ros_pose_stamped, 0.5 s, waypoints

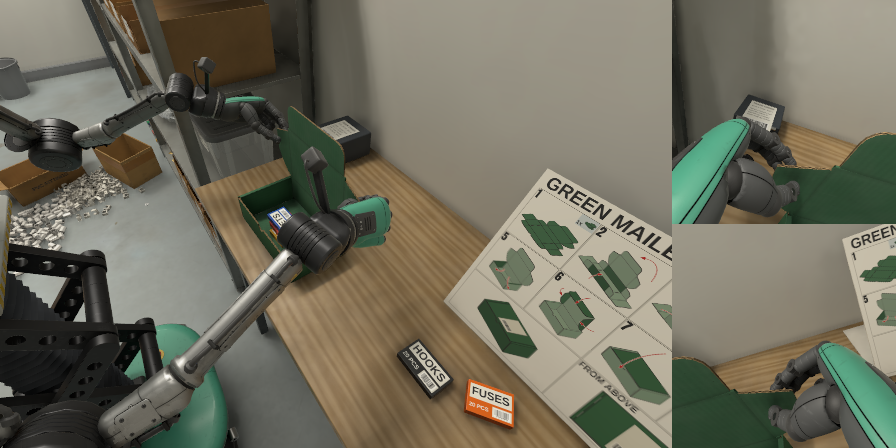R 610 -206 967, 28 75 -60, 94 -35 -1, 10, tips 15 32 124, 24 57 126, 6 58 126, -10 40 66, -22 39 60. L 589 89 967, 39 -70 -60, -87 -49 0, 12, tips 15 -33 124, 24 -60 125, 6 -59 126, -10 -40 66, -22 -39 60. Base. Camera 338 -581 1394, 36 60 -72, 86 -51 1
right_pose: {position: {x: 0.6103, y: -0.2058, z: 0.9673}, orientation: {x: -0.735, y: -0.507, z: -0.367, w: 0.260}}
right_gripper: {position: 0.0100}
right_thumb: {thumb_x: 0.0149, thumb_y: 0.0325, thumb_z: 0.1244}
right_index: {index_x: 0.0243, index_y: 0.0566, index_z: 0.1260}
right_middle: {middle_x: 0.0061, middle_y: 0.0583, middle_z: 0.1257}
right_ring: {ring_x: -0.0100, ring_y: 0.0402, ring_z: 0.0659}
right_little: {little_x: -0.0217, little_y: 0.0393, little_z: 0.0599}
left_pose: {position: {x: 0.5893, y: 0.0885, z: 0.9668}, orientation: {x: 0.770, y: -0.453, z: 0.388, w: 0.226}}
left_gripper: {position: 0.0116}
left_thumb: {thumb_x: 0.0152, thumb_y: -0.0328, thumb_z: 0.1245}
left_index: {index_x: 0.0235, index_y: -0.0597, index_z: 0.1255}
left_middle: {middle_x: 0.0064, middle_y: -0.0589, middle_z: 0.1257}
left_ring: {ring_x: -0.0098, ring_y: -0.0403, ring_z: 0.0663}
left_little: {little_x: -0.0216, little_y: -0.0388, little_z: 0.0597}
base: {forward: 0.0000, left: 0.0000, turn_left: 0.000}

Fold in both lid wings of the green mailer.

right_pose: {position: {x: 0.5934, y: -0.2030, z: 0.9679}, orientation: {x: -0.794, y: -0.378, z: -0.429, w: 0.204}}
right_gripper: {position: 0.0000}
right_thumb: {thumb_x: 0.0165, thumb_y: 0.0459, thumb_z: 0.1206}
right_index: {index_x: 0.0225, index_y: 0.0468, index_z: 0.1232}
right_middle: {middle_x: 0.0058, middle_y: 0.0492, middle_z: 0.1227}
right_ring: {ring_x: -0.0099, ring_y: 0.0403, ring_z: 0.0651}
right_little: {little_x: -0.0211, little_y: 0.0393, little_z: 0.0589}
left_pose: {position: {x: 0.5722, y: 0.0817, z: 0.9670}, orientation: {x: 0.819, y: -0.320, z: 0.446, w: 0.168}}
left_gripper: {position: 0.0000}
left_thumb: {thumb_x: 0.0158, thumb_y: -0.0420, thumb_z: 0.1223}
left_index: {index_x: 0.0231, index_y: -0.0497, index_z: 0.1247}
left_middle: {middle_x: 0.0061, middle_y: -0.0509, middle_z: 0.1239}
left_ring: {ring_x: -0.0099, ring_y: -0.0400, ring_z: 0.0659}
left_little: {little_x: -0.0213, little_y: -0.0389, little_z: 0.0593}
base: {forward: 0.0001, left: 0.0000, turn_left: 0.000}
